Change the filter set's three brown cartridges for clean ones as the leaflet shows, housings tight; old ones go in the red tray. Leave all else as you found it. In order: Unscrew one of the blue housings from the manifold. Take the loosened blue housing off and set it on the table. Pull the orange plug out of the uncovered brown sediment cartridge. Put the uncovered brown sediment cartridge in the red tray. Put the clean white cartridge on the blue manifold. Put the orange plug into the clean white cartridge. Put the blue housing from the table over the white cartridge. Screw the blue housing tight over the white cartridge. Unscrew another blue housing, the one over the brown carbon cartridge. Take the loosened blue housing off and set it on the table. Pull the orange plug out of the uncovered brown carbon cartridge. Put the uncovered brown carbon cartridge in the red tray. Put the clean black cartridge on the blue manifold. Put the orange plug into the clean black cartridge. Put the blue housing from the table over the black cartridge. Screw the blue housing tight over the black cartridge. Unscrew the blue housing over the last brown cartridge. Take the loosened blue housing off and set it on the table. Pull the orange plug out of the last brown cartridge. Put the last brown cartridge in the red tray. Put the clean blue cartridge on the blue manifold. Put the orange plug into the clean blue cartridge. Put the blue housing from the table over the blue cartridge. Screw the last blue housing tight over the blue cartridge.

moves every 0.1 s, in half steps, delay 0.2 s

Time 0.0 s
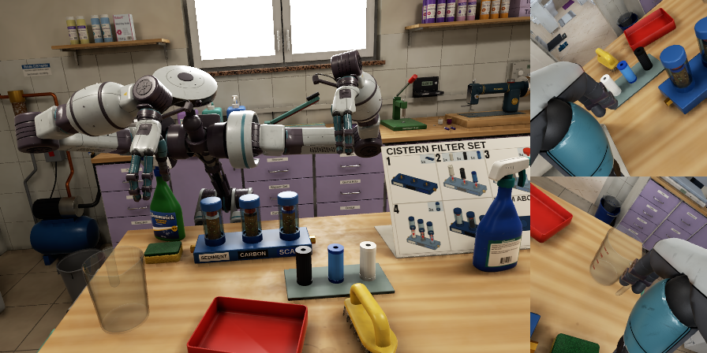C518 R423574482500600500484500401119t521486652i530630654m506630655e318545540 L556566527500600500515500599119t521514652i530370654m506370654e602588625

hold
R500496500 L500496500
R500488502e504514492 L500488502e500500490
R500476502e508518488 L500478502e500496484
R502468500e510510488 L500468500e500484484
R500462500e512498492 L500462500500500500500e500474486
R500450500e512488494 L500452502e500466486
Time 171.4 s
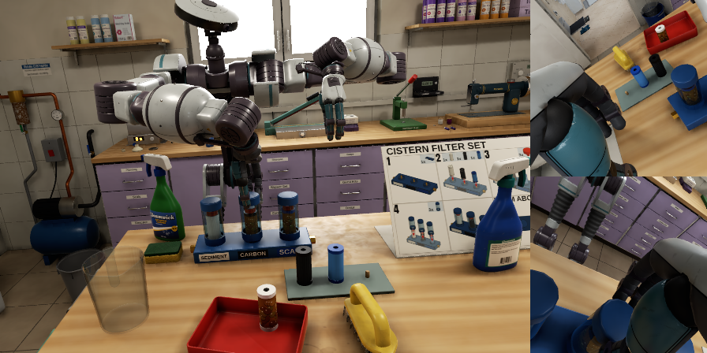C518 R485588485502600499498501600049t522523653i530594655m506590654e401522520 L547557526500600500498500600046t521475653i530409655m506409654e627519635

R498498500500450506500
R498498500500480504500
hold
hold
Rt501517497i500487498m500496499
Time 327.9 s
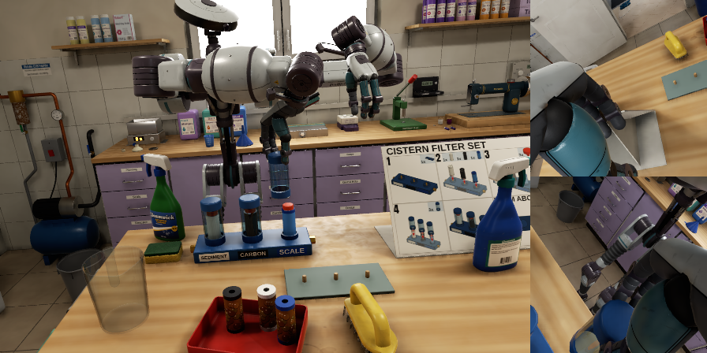C518 R507562499500600501449499586049t521522653i530593655m505590654e429500525 L570542526501600500473500596046t521475653i530409655m506409655e627521643

R513496446496490500500e573464535
R507518466e542496519
R502528484e514514502
R500518494
R498508498t501525495
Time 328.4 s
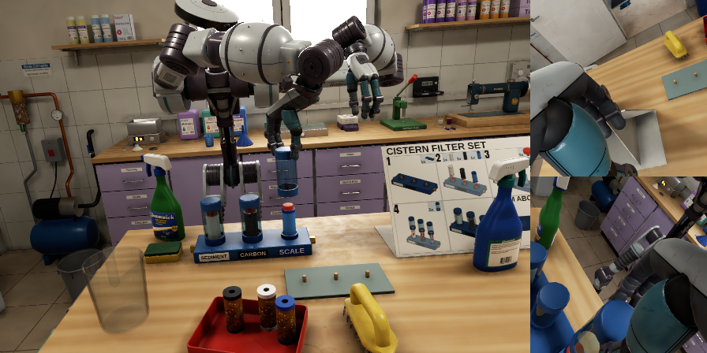C518 R511559486500600501442499581049t521522653i530593655m505590654e444492531 L570543526500600500473500596046t521475653i530409655m506409655e627521643

hold
hold
Rt502525495
hold
R500510500m501493499
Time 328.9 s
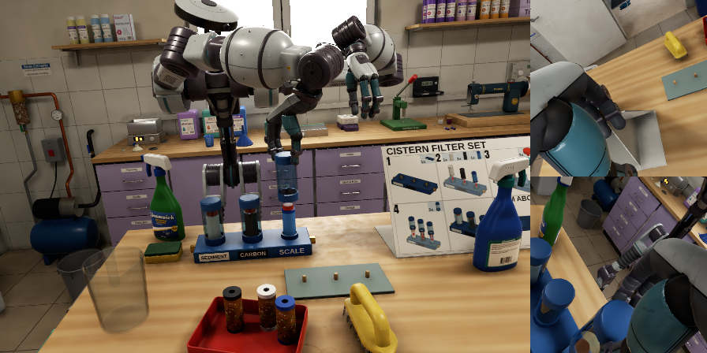C518 R510562485500600500442500581049t521522653i530593655m505590654e444493531 L570542526500600500473500596046t521475653i530409655m506409655e627521643

R498528500e490528490
R498544500e488544486
R500554500e488550488
R500556500e492550488
R500558500e492554490
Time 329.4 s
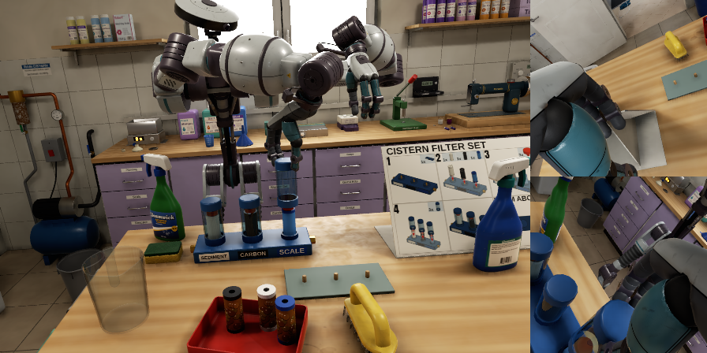C518 R510568485500600500442500581049t521522653i530593655m506590655e442501529 L570543526500600500473500596046t521475653i530409655m506409655e627521643

R500556500e494556492
R500552500e494550496
R500548502e496546496
R500538500e496536498
R500522500e498522498
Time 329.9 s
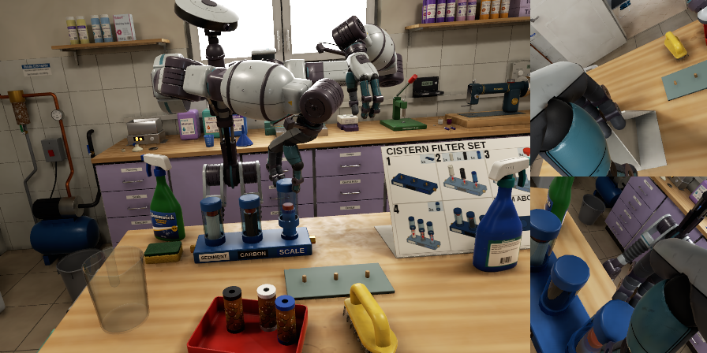C518 R510582485500600500442500581049t521522653i530593655m506590655e441512527 L570542526500600500473500596046t521475653i530409655m506409655e627521643

Re498508500 L500500500
hold
hold
R502502500
hold
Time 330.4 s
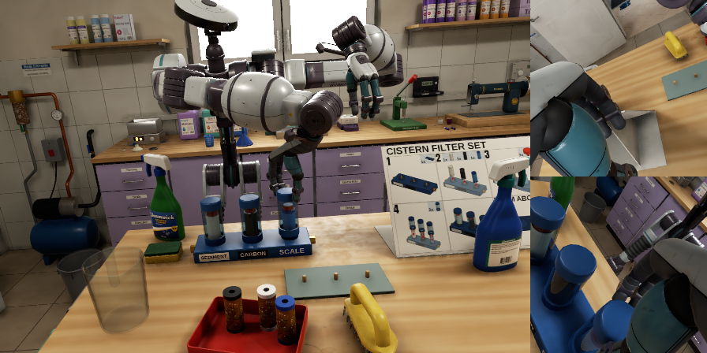C518 R510587485500600500442500581049t521522653i530593655m506590655e441518527 L570543526500600500473500596046t521475653i530409655m506409655e627521643

hold
hold
R500502502500504498500
R500502502500516498500t502523496i499483497m501493498
R498502502500530500500
R498500500500546500500
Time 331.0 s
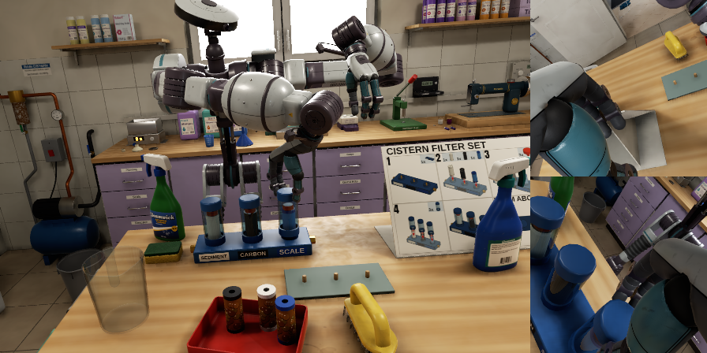C518 R510587485500600500443500582049t521522653i530593655m506590655e440518527 L570543526500600500473500596046t521475653i530409655m506409655e627521643

R498500500500564500500
R498500500500574500500
R496500500500576498500
R496498500500578498500
R496500502502578498500
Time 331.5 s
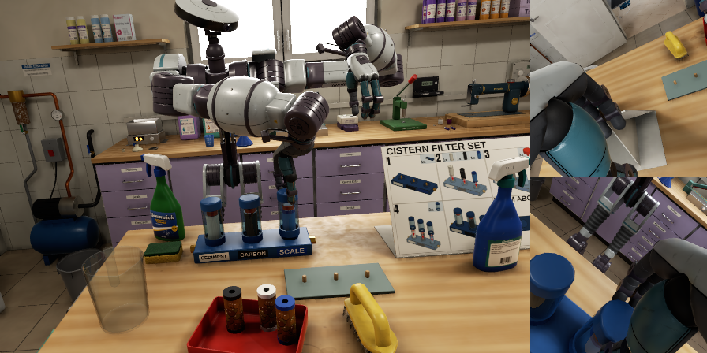C518 R510588486499600499492501600049t520522654i530592655m506590655e427523523 L570543526500600500473500596046t521475653i530409655m506409655e627521643

R496502502502578498500
R496502502500578496500t505523496i500485497
R496502502500578496500
R496502504500576498500
R496502504500576498500
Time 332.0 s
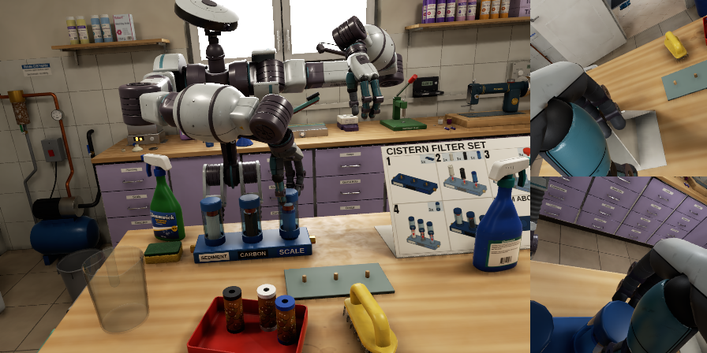C518 R510588486499600500553501585049t519522653i530592655m506590655e408526520 L570543526500600500473500596046t521475653i530409655m506409655e627521643

R496502504500578498500
R494502506500578498500
R494502506500578498500t507524496m500493498
R496502506498576498500
R496502506498576500500
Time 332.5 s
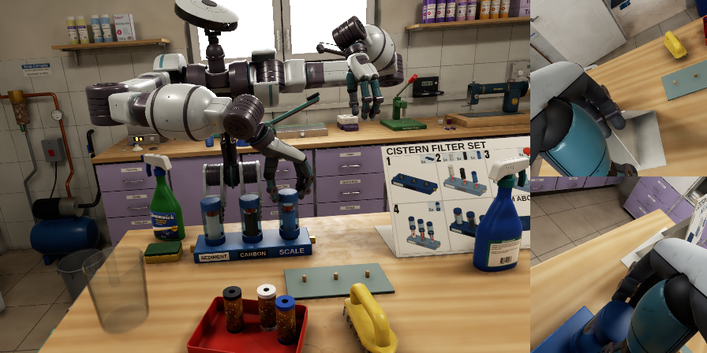C518 R511588486499600500597501523049t518522653i530592655m506591655e383521521 L570543526500600500473500596046t521475653i530409655m506409655e627521643

R496504508498574500500
R494504508496570500500
R494502508496572502500
R498502508500580500500t505521496i499482497
R500502508502584498500
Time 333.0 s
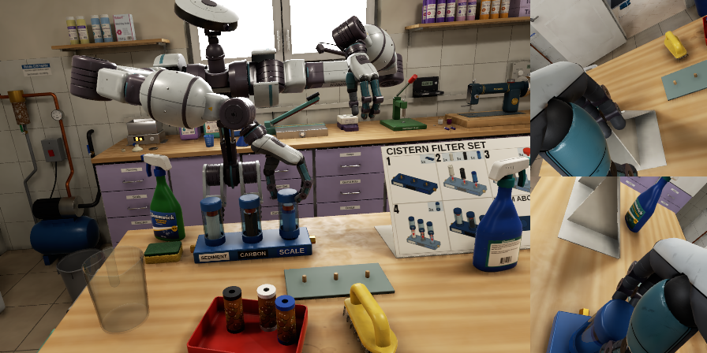C518 R510588486500600499593500463049t520524654i530594655m505592655e379504523 L570543526500600500473500596046t521475653i530409655m506409655e627521643

R500502508502582500500
R502502506500580502500
R502502508498578504500
R502502506498576504500
R502502506500576504500
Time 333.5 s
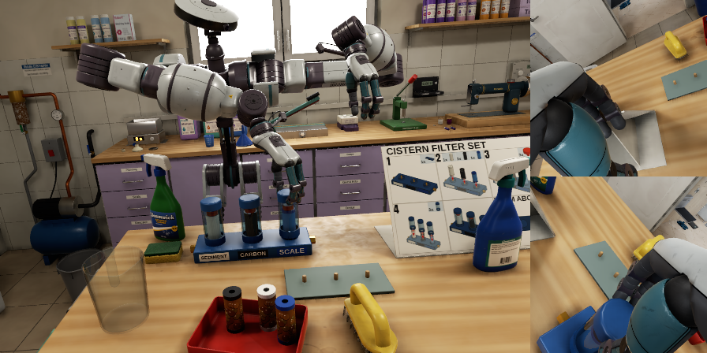C518 R511588486501600501545500411049t522524654i530595655m505592655e387499522 L570543526500600500473500596046t521475653i530409655m506409655e627521643

R502502504500578502500
R504502504500578502500
R504504504500576504500t501520496i499481496
R504502502502576504500
R504502502502576504500
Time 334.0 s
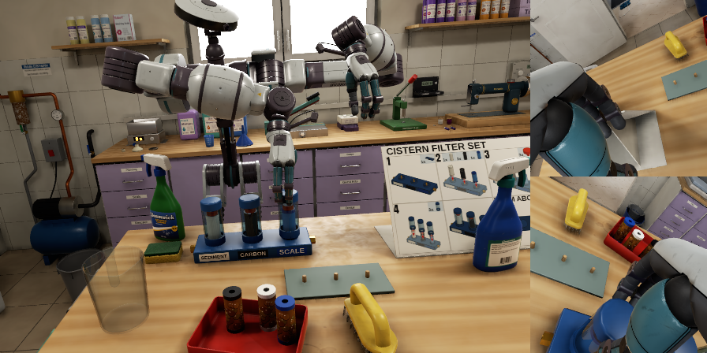C518 R511588486502600500476500403049t523524654i530595655m505591655e405503521 L570543526501600500473500596046t521475653i530409655m506409655e627521643

R504502502500576504500
R502502502500578502500
R502502502500578502500
R502502502502576502500
R502502500502576502500
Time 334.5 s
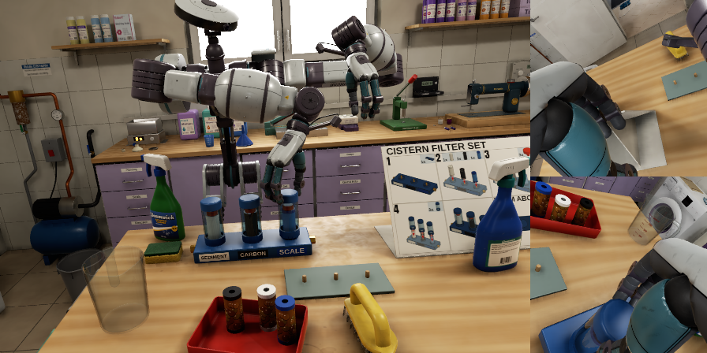C518 R511588485501600499419501441049t522523654i529594655m505591655e422512522 L570543526501600500473500596046t521475653i530409655m506409655e627521643

R502502500502576502500t500521496i500482497
R502502502500556502500
R502500502500526502500
hold
hold
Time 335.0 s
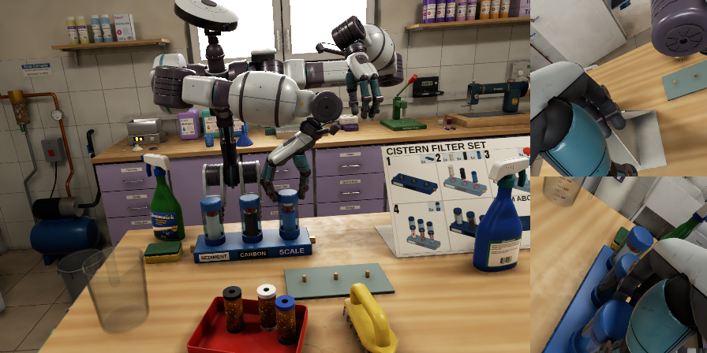C518 R511588486500600499400500504049t522523654i530593655m505591655e436515525 L570543526500600500473500596046t521475653i530409655m506409655e627521643

Rt501520496i499484497m501493498e504488502
R502502502500498500500t500509499i500493499m500497499
R502502502500496500500t499500500i500501500m500501500
R502502502502494500500t500499500
R502502502502484500500m500501500
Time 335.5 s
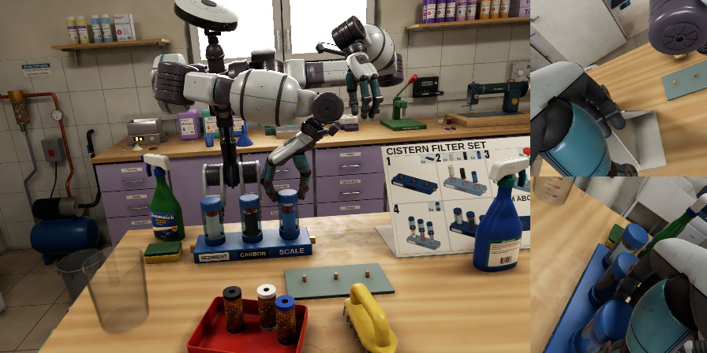C518 R511588486500600500400500505049t522522654i530594655m506591655e437514525 L570543526500600500473500596046t521475653i530409655m506409655e627521643

R502502502500468500500t500499500i499500500m500501500e482502494
R500500502500436500500t499498500i500501500m500502500e456514487
R500502502500408498500t499495500i500504500m500507500e432514481
R500500502500396498500i501505500m500508500e414512479
R498500502498394498500i500504500e406506482
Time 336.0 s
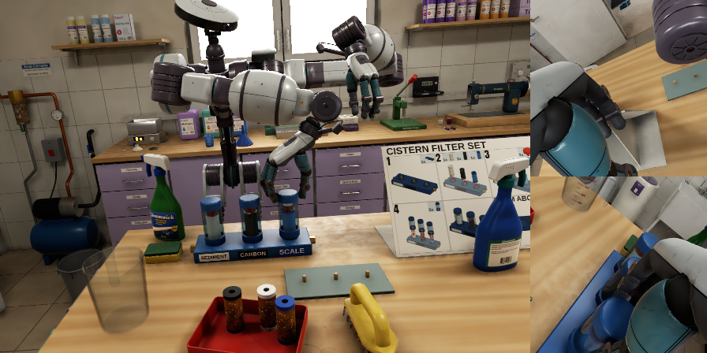C518 R511589486500600501402500478054t522520654i529597655m505593655e432515524 L570543526500600500473500596046t521475653i530409655m506409655e627521643

R498500502500394498500i500501500m500501500
R498498500500394498500i500498500
R496500502500394496500
R496502502502392496500t500501500
R496500500502392496500
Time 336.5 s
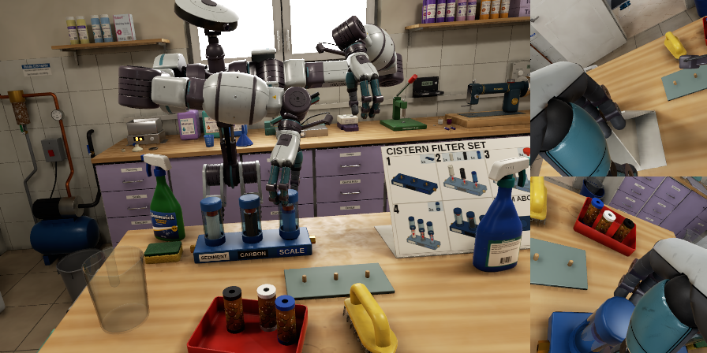C518 R511588486499600500463500407064t521516654i530601655m505600655e409514520 L570543526500600500473500596046t521475653i530409655m506409655e627521643

R496500500502396496500i500499500e396504508
R496500500502406496500i500498500
R498500500502416494500i500499500e436502509
R498502498504424494500
R498500498504432496500
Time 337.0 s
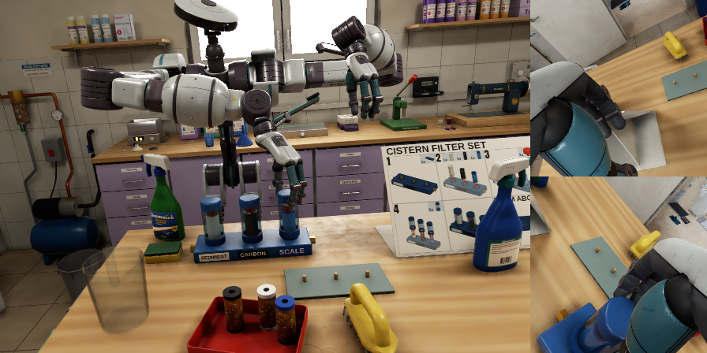C518 R510588487498600499554500416063t521517654i530600655m505600655e383513521 L570542526500600500473500596046t521475653i530409655m506409655e627521643

R498500496502438498500m501499500
R500500496502440498500
R500500496504440498500
R500500498504438498500e506564498
R500500498504438498500e518592500
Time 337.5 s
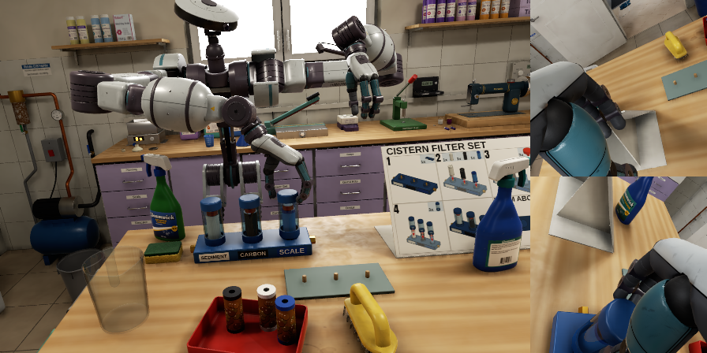C518 R510588487499600498593500464062t521517654i530599655m506600655e376516523 L570543526500600500473500596046t521475653i530409655m506409655e627521643

R500502498504436498500
R500500496502428500500
R502500498502420502500
R504500500502412502500
R504500498502404502500e614506494
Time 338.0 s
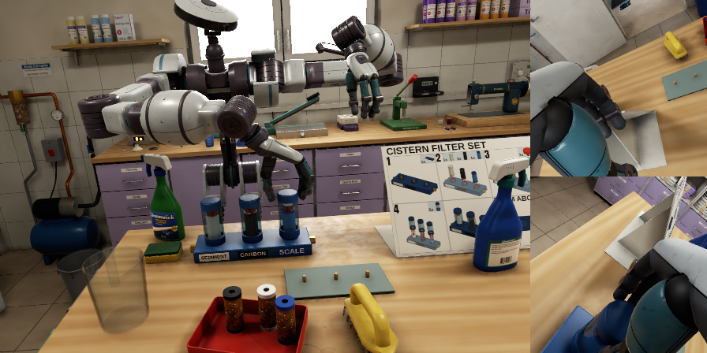C518 R510588486501600498595500531062t521517654i530599655m506599655e386536522 L570542526501600500473500596046t521475653i530409655m506409655e627521643

R502500498502398502500
R504500498502394504500e640464504
R504498500502394504500e642446510
R504494498500394504500
R504498500500402504500e618468522
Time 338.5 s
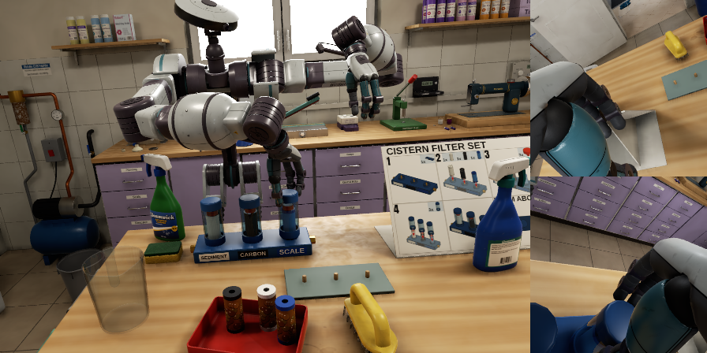C518 R510589486502600499543500590062t521517654i530599655m506599655e410535521 L570543526501600500473500596046t521475653i530409655m506409655e627521643

R504500502500414506500
R500496500498442506500e558472515
R500498500498474504500
hold
R498500500500500502500
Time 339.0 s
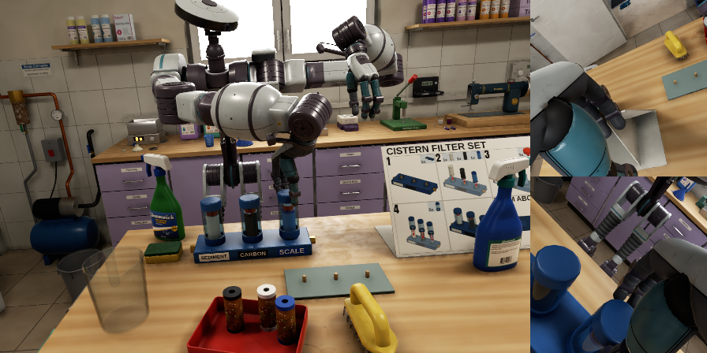C518 R511589486501600501465500594062t521517654i530599655m506599655e435527525 L570543526500600500473500596046t521475653i530409655m506409655e627521643

Rm500499500
Rt500503500i500496500m500496500
Rt500505500i500495500m500495500
R500500500500504500500i500495500m500494500
R500500500500508500500t500500499i500494500m500494500
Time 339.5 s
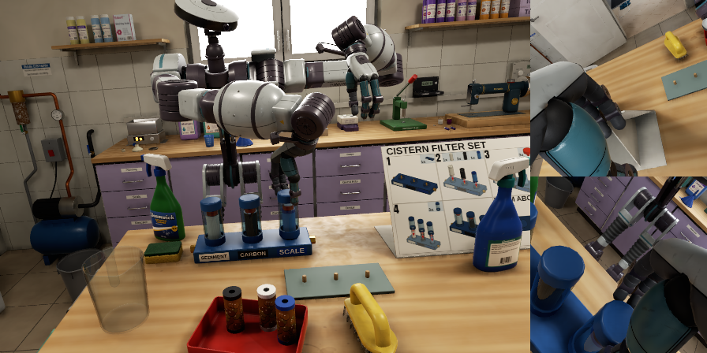C518 R510588486500600500462500593060t521517654i530598655m506598655e436526526 L570543526500600500473500596046t521475653i530409655m506409655e627521643

R498500500500520500500i500494500m499494500
R498500500500536500500t500505499i500497499m500499499
R498502500500562500500t501515498i499493498m500497498e444510485
R498502500500586500500t502524497i499487497m500494498
R498500500500602500500t502525496i499486497m500493498e382518478
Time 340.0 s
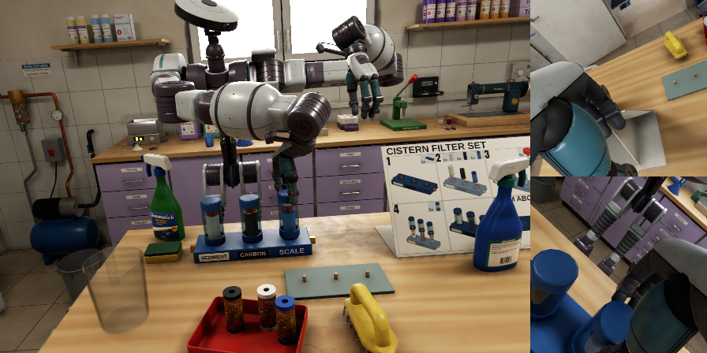C518 R510588486500600500476500597052t521519653i530592655m506591655e433527525 L570543526500600500473500596046t521475653i530409655m506409655e627521643

R496500502502606498500i500484497m500492498
R496500504502608496500e360512488
R496500504500608496500
R496500504500602496500t505524495e372488502
R496502504500594496500
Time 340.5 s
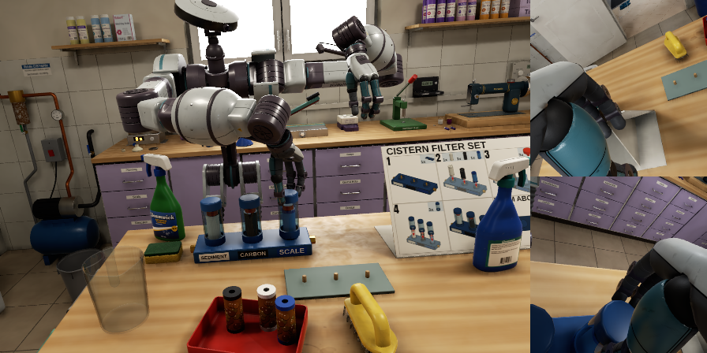C518 R510588486498600499568502574049t519522653i530592654m505591654e399529520 L570543526500600500473500596046t521475653i530409655m506409655e627521643

R496502504500586496500e412460506
R496500506500576496500
R496502506500568498500
R496502506500564498500
R496502506500560498500e486424506
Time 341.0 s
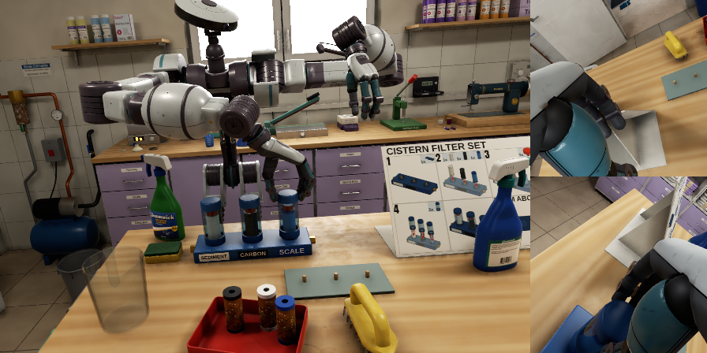C518 R510588486499600500600501510049t519523653i530592654m505592654e381521521 L570543526500600500473500596046t521475653i530409655m506409655e627521643

R496502506500558500500t506523496m501491498
R498502508498556500500e500468504
R498502508498558502500e492526500
R498502508500566502500e496570496
R500502508500576500500e510594494
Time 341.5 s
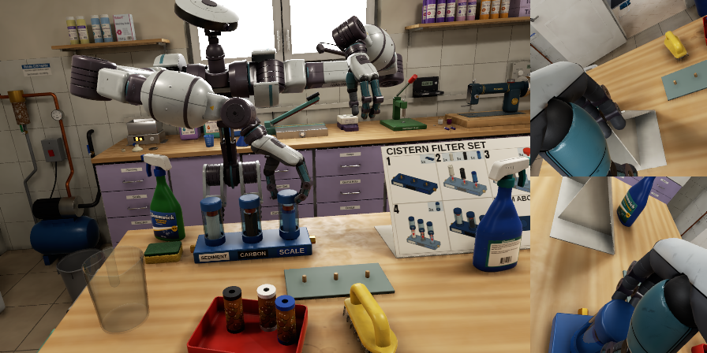C518 R511588486500600500590500456049t519523653i530593655m505592654e378506523 L570543526500600500473500596046t521475653i530409655m506409655e627521643

R500502508498584502500t506521496i499481496m501489497e532572493
R500502508498592502500e562532491
R502502506500598504500e584508491
R504502506500602504500
R504502506500606504500e614494494
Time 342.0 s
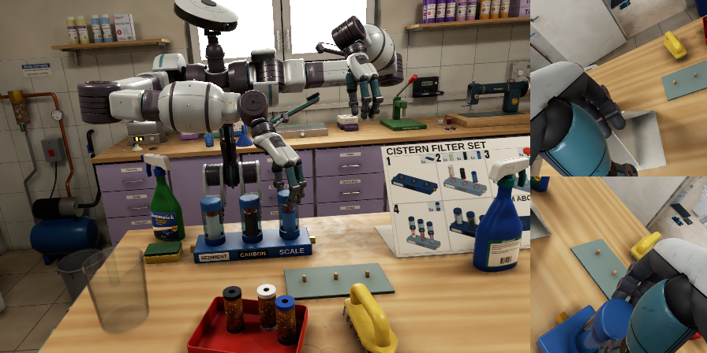C518 R510588486501600500540500408049t522524653i531594655m506593654e384523521 L570543526500600500473500596046t521475653i530409655m506409655e627521643

R504502506498606504500e618494500
R504502506500606506500e620484506
R504502504500606504500e614494512
R504502502500606504500t500521496e606506516
R502502502502606504500e602480518
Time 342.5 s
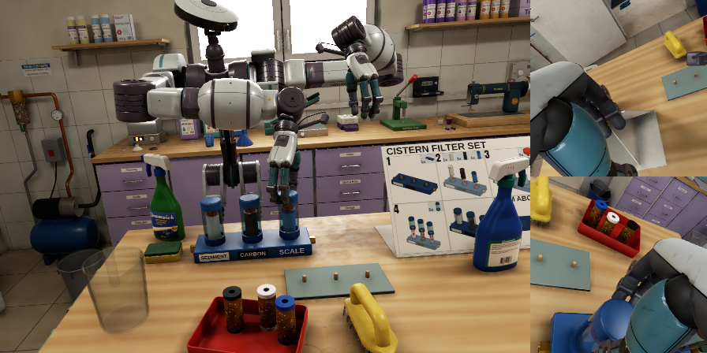C518 R511589486502600500448501414049t524524653i531594655m506592654e410522520 L570543526501600500473500596046t521475653i530409655m506409655e627521643

R502502502502600504500e594450520
R502500502500588504500e578452521
R502500502500568504500e556470517
R502500502500536502500
hold
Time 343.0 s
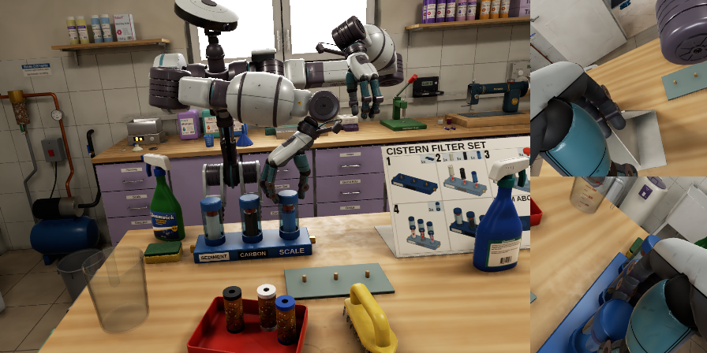C518 R511589486501600500401501488049t523523653i531593654m506591654e433516524 L570543526501600500473500596046t521475653i530409655m506409655e627521643

hold
R502500502502500502500
hold
hold
R500500502t500513498i499489499m500494499
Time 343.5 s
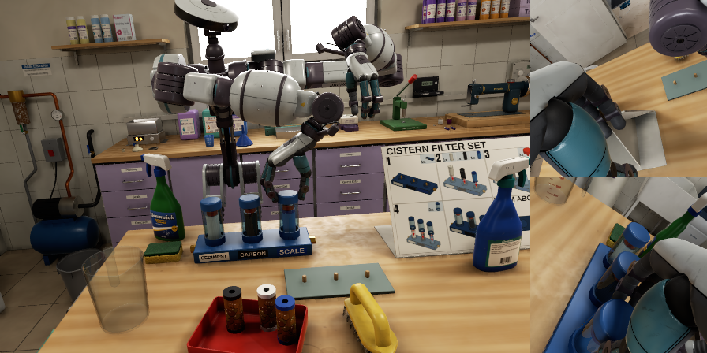C518 R511589486500600500400500504049t523523653i531593654m506591654e437514525 L570543526500600500473500596046t521475653i530409655m506409655e627521643

Rt500502500i500498500m500499500
R502500502500498500500t500499500i500501500m500501500
R502500502500494500500
R500502502500484502500t500499500i500500499m500501500
R500502502500468502500i500500499e482502496
R500500500500436500500t499496500i500503500m500504500e458508487
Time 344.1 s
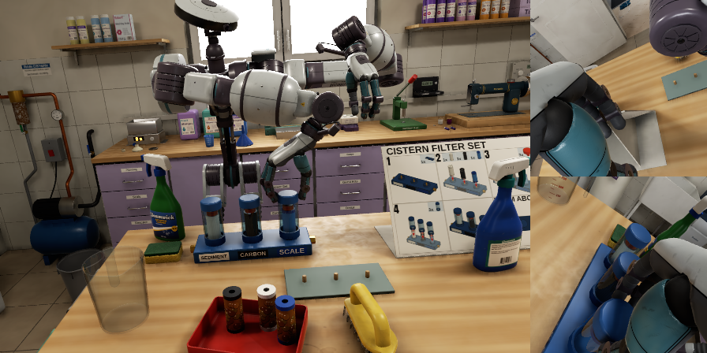C518 R511589486500600500400500499053t523521653i531595655m506593655e436514525 L570543526500600500473500596046t521475653i530409655m506409655e627521643

R498500500500410498500t499495500i499505501m500507500e432506481
R498502502500396498500t499496500i499505501e416510479
R498498502500392498500t499499500i499502500m500502500e404506482
R498502502500392498500i500499500
R498500502500394498500
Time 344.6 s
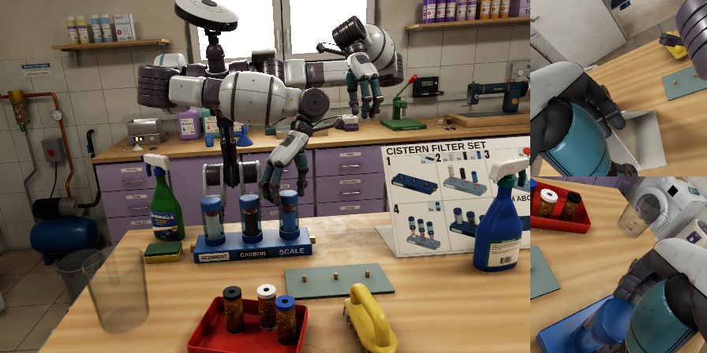C518 R511589486500600500424500436064t522516653i530601655m506600655e424515522 L570543526500600500473500596046t521475653i530409655m506409655e627521643

R498500502500394498500i500498500
R496502502502392496500
R496500500502392496500
R496500500502396496500e396502508
R496500500502406496500
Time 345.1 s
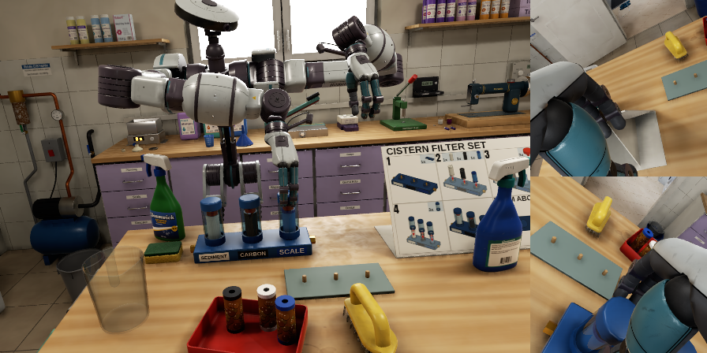C518 R511589487498600500521500402062t522517653i530600655m506599655e392513520 L570543526500600500473500596046t521475653i530409655m506409655e627521643

R498498500502416496500e434502509
R500500500504424496500
R500500498504432496500
R498500496504438496500e480512502
R498500496504440496500
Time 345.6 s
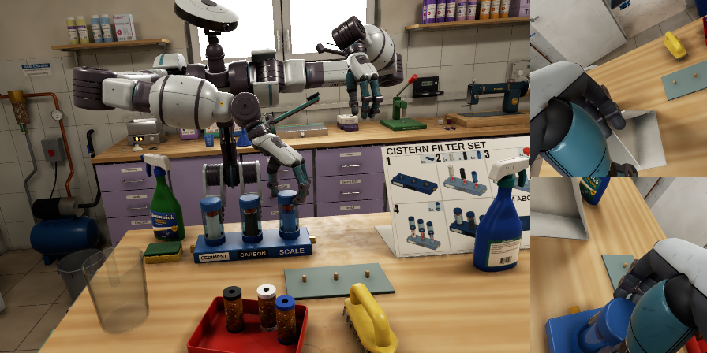C518 R510589487498600499579501439062t522517653i530599655m506599655e379513522 L570543526500600500473500596046t521475653i530409655m506409655e627521643

R498500498502438496500
R500500498502438498500e508538498
R500500496504440500500
R502498498504438500500e532544495
R502502498504428500500
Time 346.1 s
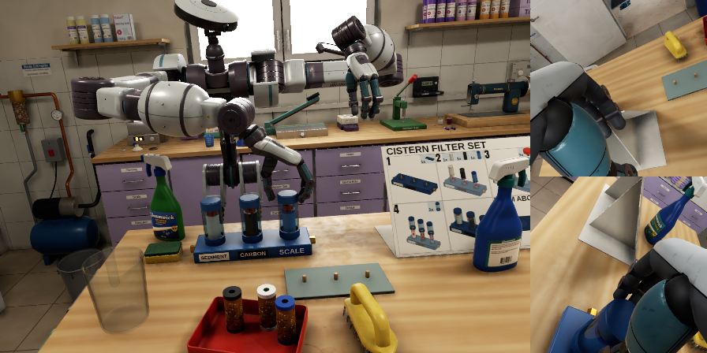C518 R510589486500600499600500497062t522517653i530599655m506599655e378522522 L570542526500600500473500596046t521475653i530409655m506409655e627521643

R502498496502422500500
R502502498502412500500e588532494
R502500498502402502500
R504498498502394502500e634502500
R504502500502392502500
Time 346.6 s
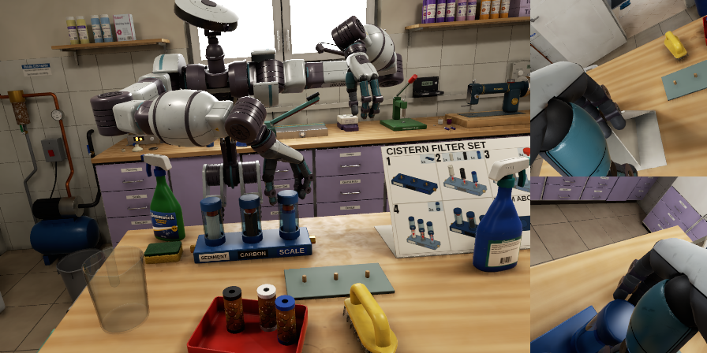C518 R510589486501600499581500559062t522517653i530599655m506599655e390531521 L570542526501600500473500596046t521475653i530409655m506409655e627521643

R504500500500392504500e644480514
R504498500500394504500
R504496500500402504500e620470524
R502500502500414506500
R502498500498440506500
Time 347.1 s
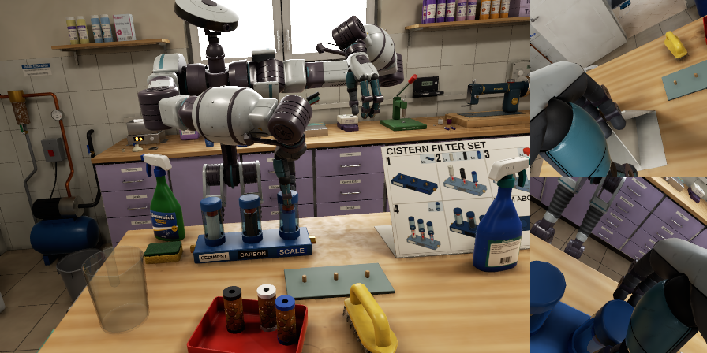C518 R510589485503600500497500600062t522517653i530599655m506599655e424530523 L570543526500600500473500596046t521475653i530409655m506409655e627521643

Re528486508
hold
R498498500500500502500
hold
Rm500499500
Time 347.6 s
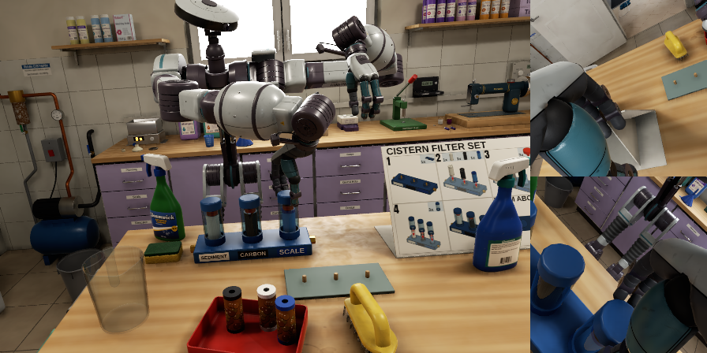C518 R510589485500600500462500593062t522517653i530599655m506599655e437526525 L570543526500600500473500596046t521475653i530409655m506409655e627521643

R502500500t499504500i500496500m500496500
Rt499505500i500495500m500495500
R500500500498504500500i500495500m500495500
R500500500498508500500t500504500i500494500m500495500
R498500500500520500500t500499500i500499500m500495500
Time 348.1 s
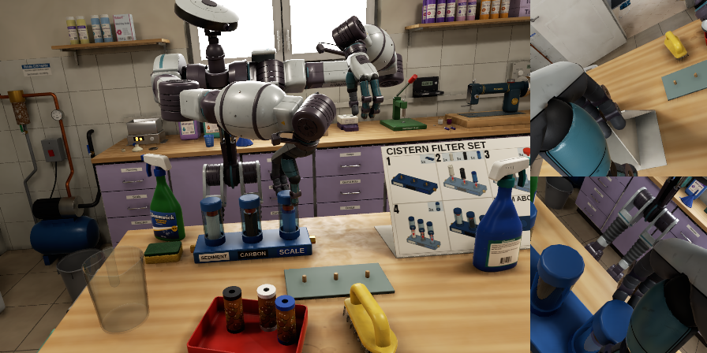C518 R511589486500600500463500593055t521520653i530595655m506595655e437526526 L570543526500600500473500596046t521475653i530409655m506409655e627521643

R498500500502536500500m500495500
R498500500500562498500t501506499i500496499m500499499e444512485
R498502498500586498500t502517497i500490498m500497498
R496500500500602498500t502525496i500485497m500494498e382518478
R494502502502606498500t502525495i499484497m500492498
